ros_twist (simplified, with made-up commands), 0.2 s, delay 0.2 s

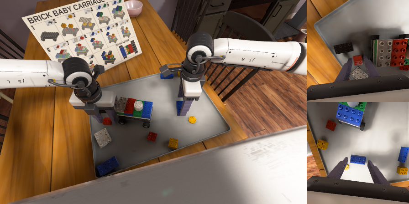R 404 -203 810, 0 0 -100, 97 -25 0, 76. L 422 103 782, 0 0 -100, -28 -96 0, 44. Base. Head -14 57. Camera 138 -17 1290, 53 -13 -84, -24 -97 0

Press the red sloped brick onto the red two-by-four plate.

right_twist: {linear: {x: 0.000, y: 0.000, z: 0.000}, angular: {x: 0.00, y: 0.00, z: 0.00}}
right_gripper: {position: 0.076}
left_twist: {linear: {x: 0.000, y: 0.000, z: 0.000}, angular: {x: 0.00, y: 0.00, z: 0.00}}
left_gripper: {position: 0.007}
cmd_vel: {linear: {x: 0.000, y: 0.000}, angular: {z: 0.00}}
head: {pan: 0.00, tilt: 0.00}
